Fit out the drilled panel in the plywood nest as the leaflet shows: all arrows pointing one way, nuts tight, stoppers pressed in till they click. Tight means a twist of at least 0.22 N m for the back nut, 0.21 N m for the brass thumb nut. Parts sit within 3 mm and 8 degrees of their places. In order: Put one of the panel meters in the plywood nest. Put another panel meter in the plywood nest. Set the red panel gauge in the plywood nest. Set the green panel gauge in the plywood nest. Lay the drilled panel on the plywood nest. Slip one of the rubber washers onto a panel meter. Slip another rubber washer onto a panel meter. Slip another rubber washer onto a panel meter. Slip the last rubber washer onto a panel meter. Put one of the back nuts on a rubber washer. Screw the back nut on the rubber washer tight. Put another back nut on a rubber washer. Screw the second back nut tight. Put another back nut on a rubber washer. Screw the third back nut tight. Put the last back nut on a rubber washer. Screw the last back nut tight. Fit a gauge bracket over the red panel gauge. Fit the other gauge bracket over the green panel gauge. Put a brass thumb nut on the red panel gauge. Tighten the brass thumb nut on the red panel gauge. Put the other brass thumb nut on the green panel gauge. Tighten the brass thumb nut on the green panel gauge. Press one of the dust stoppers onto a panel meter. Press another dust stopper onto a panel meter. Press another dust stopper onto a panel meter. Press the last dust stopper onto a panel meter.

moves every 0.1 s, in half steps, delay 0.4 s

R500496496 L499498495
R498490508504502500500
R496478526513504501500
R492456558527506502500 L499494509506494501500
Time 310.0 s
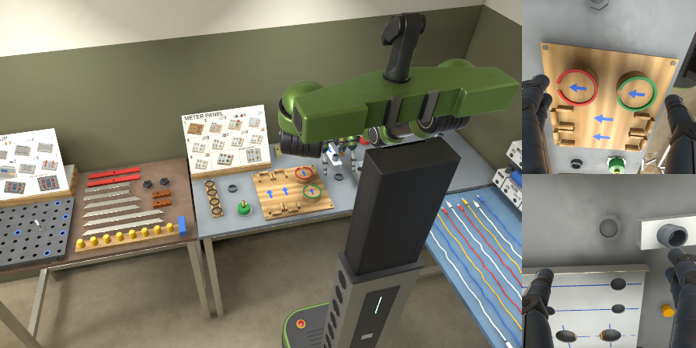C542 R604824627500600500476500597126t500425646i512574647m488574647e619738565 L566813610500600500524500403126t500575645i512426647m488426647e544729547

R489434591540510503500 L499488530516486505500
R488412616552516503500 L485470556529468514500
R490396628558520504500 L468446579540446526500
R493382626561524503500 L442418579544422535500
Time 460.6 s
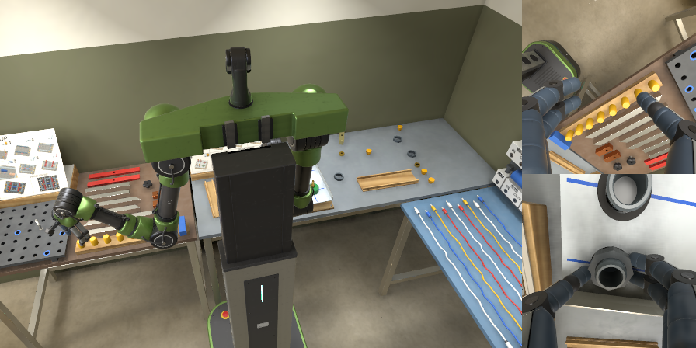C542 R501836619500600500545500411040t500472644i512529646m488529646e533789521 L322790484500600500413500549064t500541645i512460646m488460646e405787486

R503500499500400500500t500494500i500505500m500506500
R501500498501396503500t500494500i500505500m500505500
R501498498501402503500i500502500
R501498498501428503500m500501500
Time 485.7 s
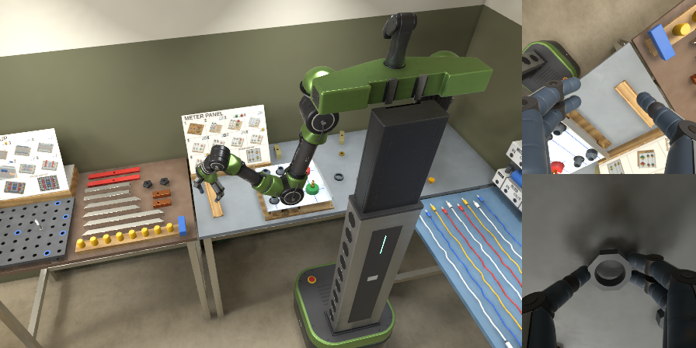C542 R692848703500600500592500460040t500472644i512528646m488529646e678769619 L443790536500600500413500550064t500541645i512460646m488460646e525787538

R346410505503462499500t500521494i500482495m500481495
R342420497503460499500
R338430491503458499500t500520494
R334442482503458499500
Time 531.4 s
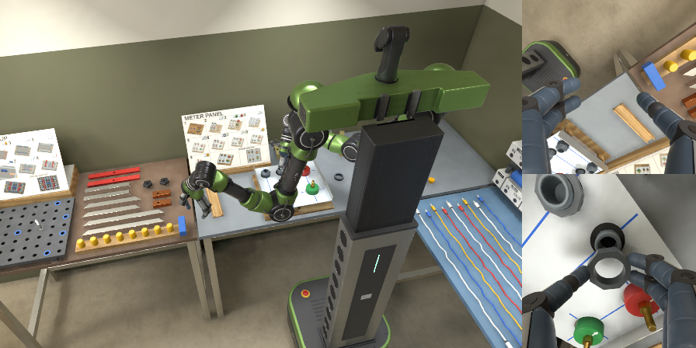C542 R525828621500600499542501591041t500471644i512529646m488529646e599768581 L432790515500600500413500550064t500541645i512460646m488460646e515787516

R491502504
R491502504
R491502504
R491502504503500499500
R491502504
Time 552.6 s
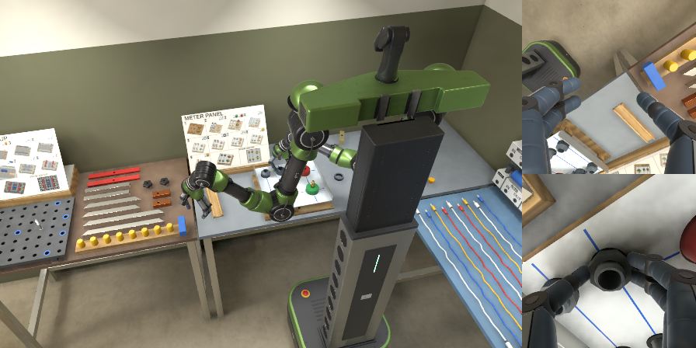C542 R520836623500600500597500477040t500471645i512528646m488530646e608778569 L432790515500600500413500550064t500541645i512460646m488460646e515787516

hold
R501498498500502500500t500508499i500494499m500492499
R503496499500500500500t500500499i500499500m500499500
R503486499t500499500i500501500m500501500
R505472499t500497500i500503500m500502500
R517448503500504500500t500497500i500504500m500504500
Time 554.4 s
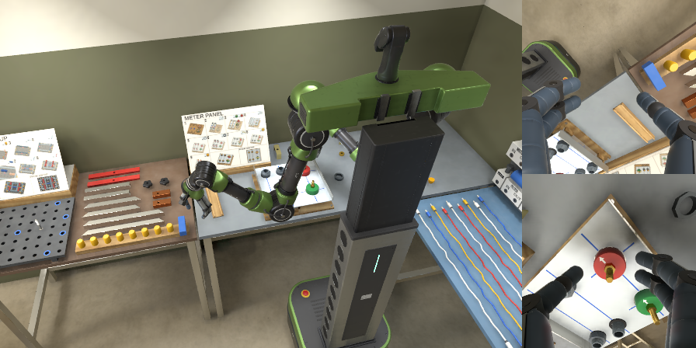C542 R558816631499600500590501456059t500461645i512538647m488537647e627786562 L432790515500600500413500550064t500541645i512460646m488460646e515787516

R602596476501520498500
R571584481501514498500
R549564484
R527538490500504500500
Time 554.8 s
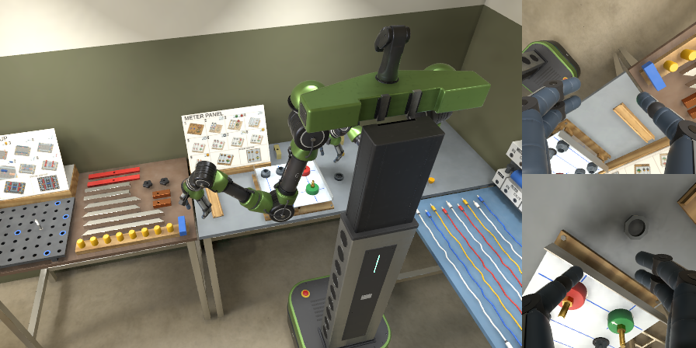C542 R584822629499600500581501442059t500461645i512538647m488537647e640789549 L432790514500600500413500550064t500541645i512460646m488460646e514787516

R513518494500502500500
R506506497
hold
hold
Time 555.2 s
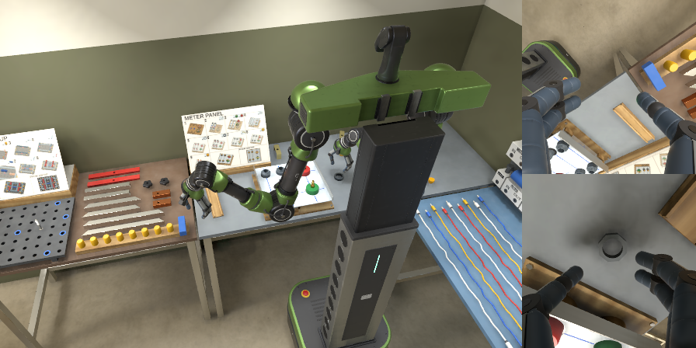C542 R595834626500600500577500436059t500461645i512538647m488537647e647789539 L432790514500600500413500550064t500541645i512460646m488460646e514787516

hold
R503516499
R502536501500502500500
R503562502
R504574500
R503570499
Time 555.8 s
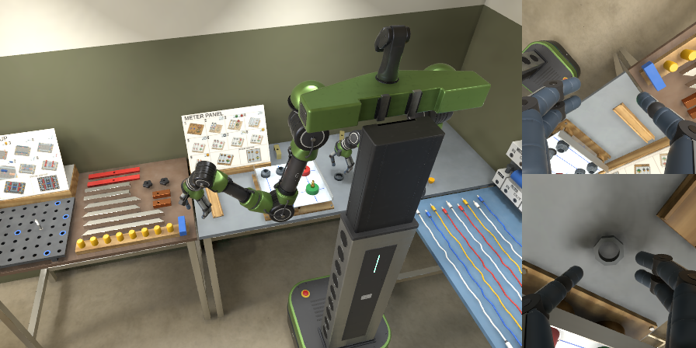C542 R596836626500600500576500435059t500461645i512538647m488537647e647789537 L432790515500600500413500550064t500541645i512460646m488460646e514787516

R503554499
R501532498
hold
hold
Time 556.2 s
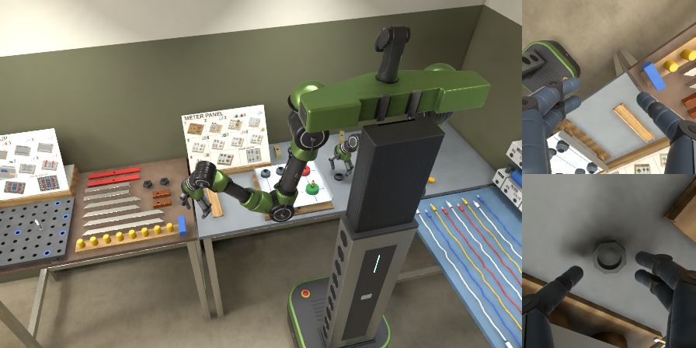C542 R596844626500600500576500435059t500461645i512538647m488537647e647789537 L432790515500600500413500550064t500541645i512460646m488460646e514787516

hold
hold
Rt500504500i500496500m500496500
R503500499t500507500i500493500m500494500
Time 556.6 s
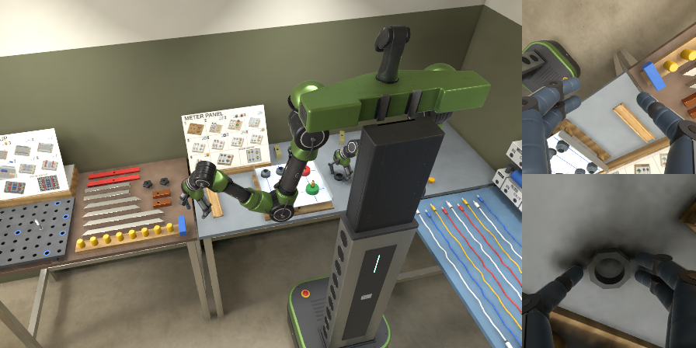C542 R596851626500600500576500435059t500461645i512538647m488537647e647789537 L432790515500600500413500550064t500541645i512460646m488460646e514787516

Rt500509499i500493499m500493499
Rt500521495i500483497m500483497
Rt500532488i500474492m500474492
Rt500531487i500474492m500473491
R503496499t500530488i500474492
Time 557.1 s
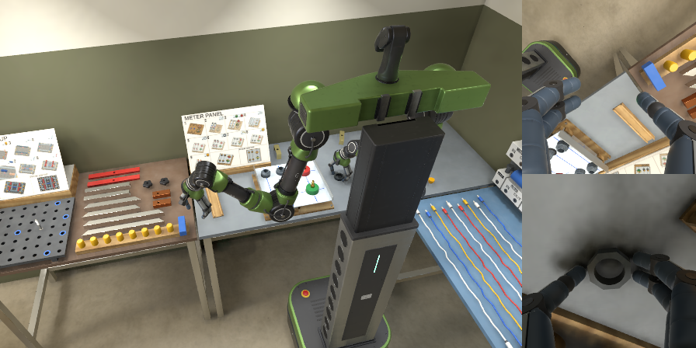C542 R596851626500600500576500435050t500466645i512534647m488534647e647789537 L432790515500600500413500550064t500541645i512460646m488460646e514787516

R501482498t500527490i500475493m500474492
R501462498t500526491i500477494m500475493
R497428494500496500500t500525491m500476493
R490394489500490500500t500524492i500478494
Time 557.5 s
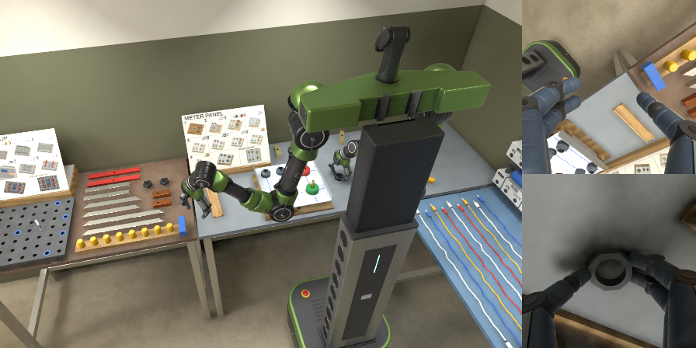C542 R597851626500600500576500435040t500473643i512529646m488530646e647789537 L432790515500600500413500550064t500541645i512460646m488460646e514787516

R481364482500484500500i500479494m500477494
R471350471500476500500t500523493m500478494
R448364451500456500500i500480494
R423390429498436499500
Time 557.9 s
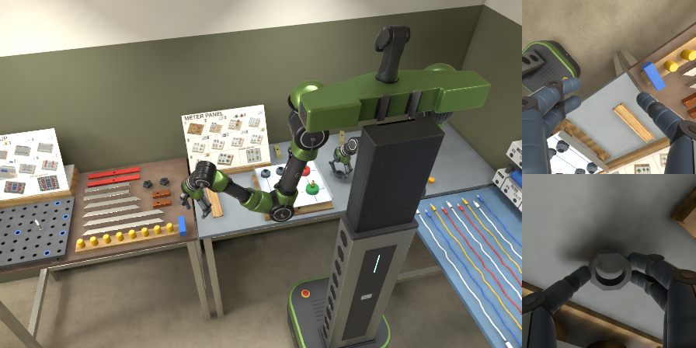C542 R596844626500600500576500435040t500472644i512529646m488530646e647789537 L432790515500600500413500550064t500541645i512460646m488460646e514787516

R398430410498414499500t500522493i500481495m500480495
R382464396498402499500
R373486388498394499500
R368496385497390501500
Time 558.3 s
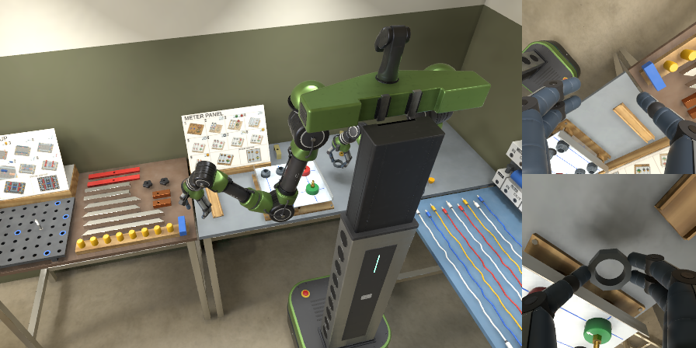C542 R590823621500600501586501448040t500472644i512529646m488530646e647789539 L432790515500600500413500550064t500541645i512460646m488460646e514787516

R367500383497390501500
R365500382497390501500
R365504382496390502500t500521494i500482495
R370512386496392502500
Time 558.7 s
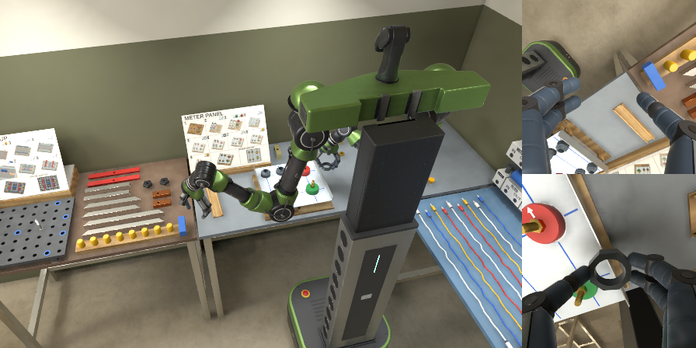C542 R572816605501600501600499498040t500472644i512529646m488530646e644789543 L432790515500600500413500550064t500541645i512460646m488460646e514787516

R388534399496406502500
R410556420497426501500
R442562445499450502500
R468556467499472502500
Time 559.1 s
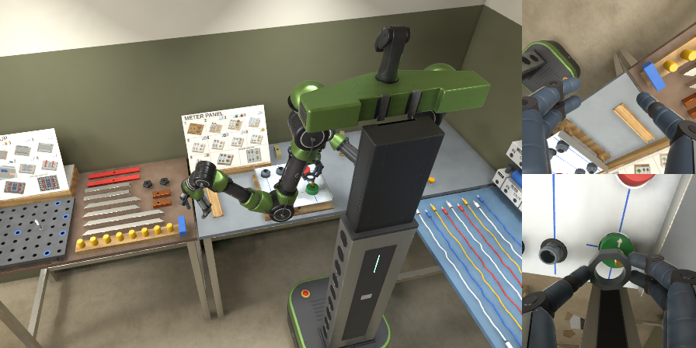C542 R550817588501600501584498555040t500472644i512529646m488529646e634789550 L432790515500600500413500550064t500541645i512460646m488460646e514787516

R487536483499486502500
Rt500520494i500483495m500481495
R499506497499498502500
hold
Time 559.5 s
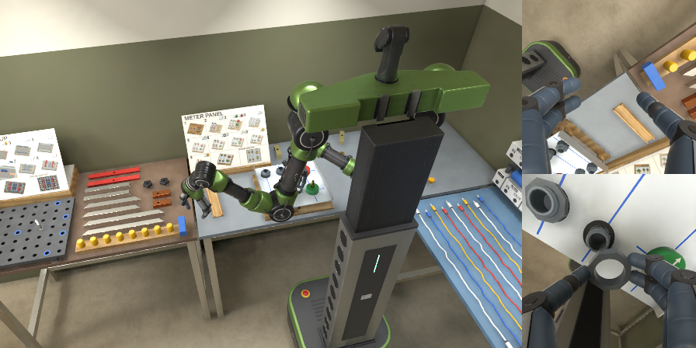C542 R536824576501600501556499583040t500471644i512529646m488529646e623786553 L431790515500600500413500550064t500541645i512460646m488460646e515787516

hold
hold
R501498498
R497500501
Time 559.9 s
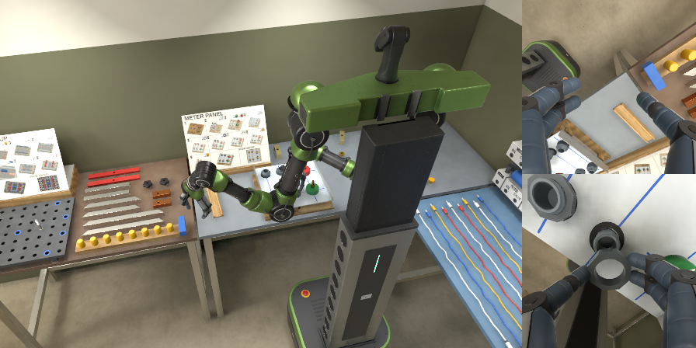C542 R535828574501600500553499585040t500471644i512529646m488529646e622786553 L432790515500600500413500550064t500541645i512460646m488460646e515787516

R494500503
R490502506503500499500
R489502507
R488502505
R490502506
R490502506503500499500
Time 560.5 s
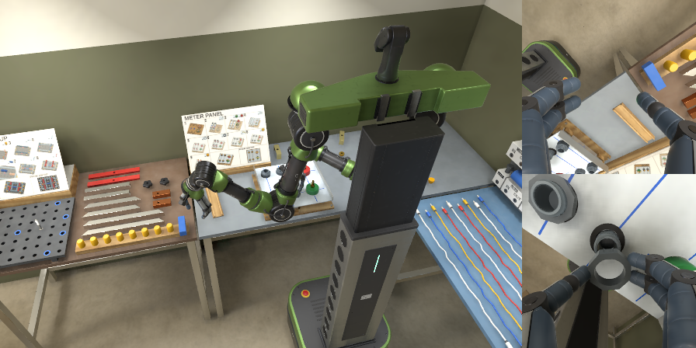C542 R535828575500600500553500585040t500471644i512529646m488529646e621786554 L432790515500600500413500550064t500541645i512460646m488460646e515787516

R490502506
R490502506
R491504504
R495508501
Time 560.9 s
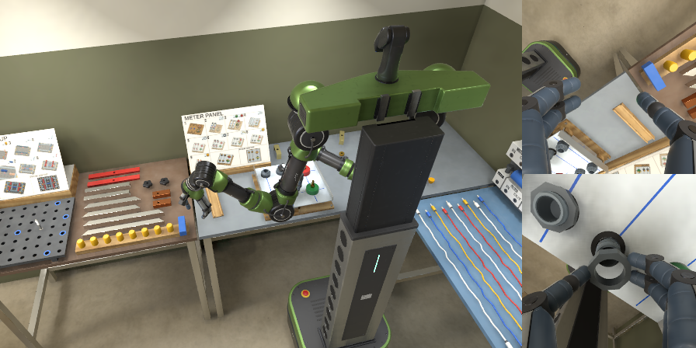C542 R532829576501600501553499585040t500471644i512529646m488529646e619785554 L432790515500600500413500550064t500541645i512460646m488460646e515787516

R498510499
R501512498
R503512499
R503512499
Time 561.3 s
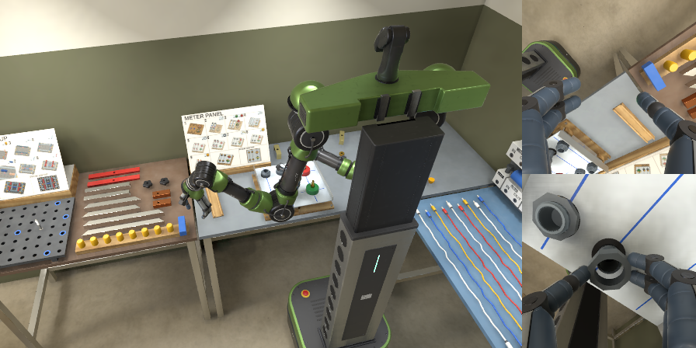C542 R530829577501600502553498585040t500471644i512529646m488529646e617784555 L432790515500600500413500550064t500541645i512460646m488460646e515787516

R503512499
R503512499
R503514499
R501514498
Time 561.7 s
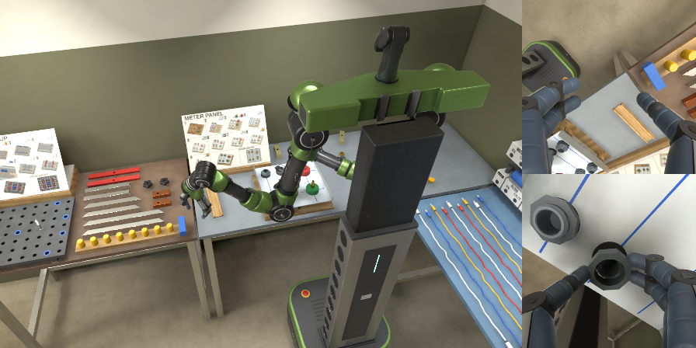C542 R530831577501600502553497585040t500471644i512529646m488529646e617784555 L432790515500600500413500550064t500541645i512460646m488460646e515787516

R501514498
R501512498
R503510499
R503498499
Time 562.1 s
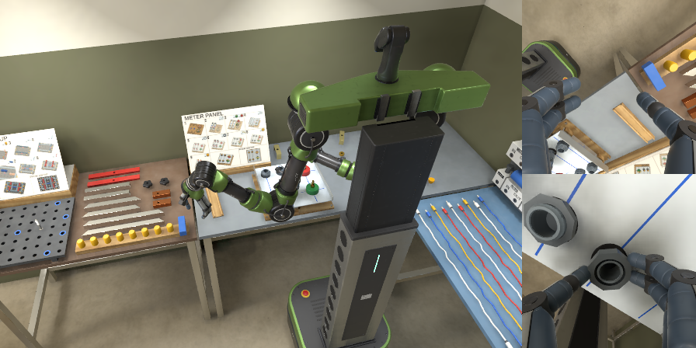C542 R530833577502600502553497585040t500471644i512529646m488529646e617784555 L432790515500600500413500550064t500541645i512460646m488460646e515787516

hold
hold
hold
hold
